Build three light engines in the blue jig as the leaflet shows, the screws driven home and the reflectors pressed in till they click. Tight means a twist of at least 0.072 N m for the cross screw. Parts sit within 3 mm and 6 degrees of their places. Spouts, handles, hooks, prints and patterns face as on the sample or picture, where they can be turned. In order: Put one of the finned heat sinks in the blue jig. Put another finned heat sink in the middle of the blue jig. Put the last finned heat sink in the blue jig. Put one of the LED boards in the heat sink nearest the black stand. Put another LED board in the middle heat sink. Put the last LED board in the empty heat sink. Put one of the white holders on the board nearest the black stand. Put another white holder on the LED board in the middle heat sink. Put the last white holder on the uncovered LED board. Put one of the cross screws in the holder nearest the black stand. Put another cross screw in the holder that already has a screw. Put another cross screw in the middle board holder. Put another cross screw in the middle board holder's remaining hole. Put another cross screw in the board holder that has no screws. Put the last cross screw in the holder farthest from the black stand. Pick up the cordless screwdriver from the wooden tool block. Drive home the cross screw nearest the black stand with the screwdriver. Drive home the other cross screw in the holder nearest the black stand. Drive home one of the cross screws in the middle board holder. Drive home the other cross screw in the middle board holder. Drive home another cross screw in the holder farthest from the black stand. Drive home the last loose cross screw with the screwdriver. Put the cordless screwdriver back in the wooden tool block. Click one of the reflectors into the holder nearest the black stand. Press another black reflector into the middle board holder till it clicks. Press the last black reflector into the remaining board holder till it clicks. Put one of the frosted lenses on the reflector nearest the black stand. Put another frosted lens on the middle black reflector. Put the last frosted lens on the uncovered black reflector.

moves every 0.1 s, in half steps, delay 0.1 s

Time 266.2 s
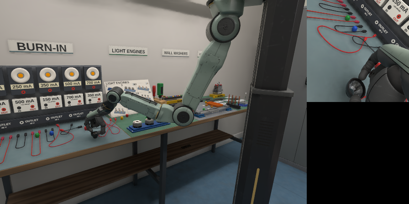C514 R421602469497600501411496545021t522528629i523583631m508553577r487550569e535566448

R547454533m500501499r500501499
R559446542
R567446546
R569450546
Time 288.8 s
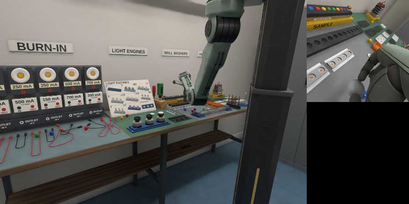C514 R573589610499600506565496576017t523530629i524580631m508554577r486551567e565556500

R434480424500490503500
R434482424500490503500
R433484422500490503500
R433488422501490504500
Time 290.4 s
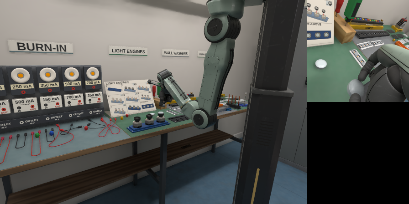C514 R515582542488599510540495592017t523530629i524580631m508554577r486551567e563572453

R433510422499490506500
R433514425499490506500
R437518427500490503500
R449520441500492503500
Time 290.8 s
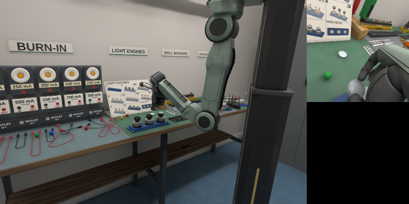C514 R501584525485598510533495594017t523530629i524580631m508554577r486551567e565573448

R463518458500494503500
R478510476
R491504491498498501500
hold
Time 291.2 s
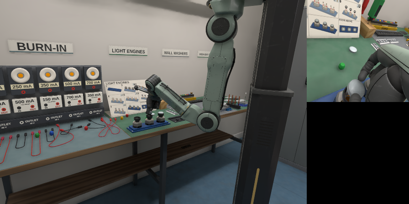C514 R494587517484598510530495595017t523530629i524580631m508554577r486551567e567573446

hold
R502506499497500507500
R502514496496500512500
R502514496498500511500
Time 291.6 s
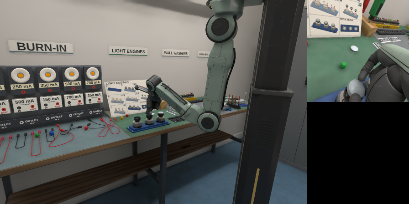C514 R494588517480598508530498595017t523530629i524580631m508554577r486551567e567573446

R502510499
R500508500499500496500
R502506499496500488500
R500504500495500482500
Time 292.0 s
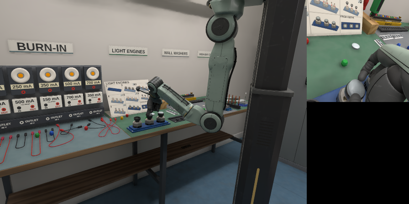C514 R494590516479598507530499595017t523530629i524580631m508554577r486551567e570573444

R497504502494500477500
R496502501493500480500
R496502501496500488500
R497502500498500494500
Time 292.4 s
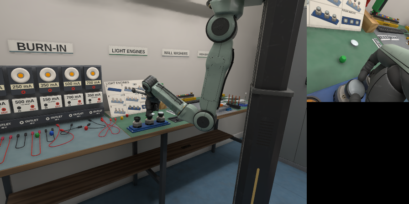C514 R494591516493600503530499595017t523530629i524580631m508554577r486551567e563572448

Rt500506498i500493498m500500499
Rt500502499i500498499m500500499
Rt500499500i501500500m500500501
Ri500501500m500500501
